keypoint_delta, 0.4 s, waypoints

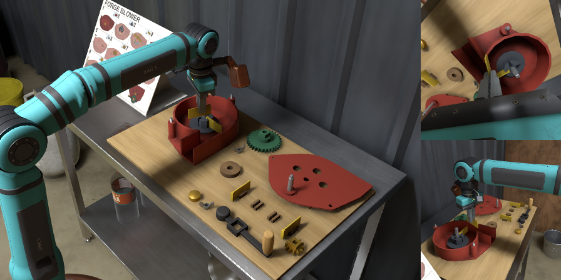R -30 814 1157, 0 100 0, -37 1 93, 2. Base. Camera 959, 0 63 78, 100 0 0

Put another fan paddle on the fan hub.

R476522543502501509495500494 B500500500
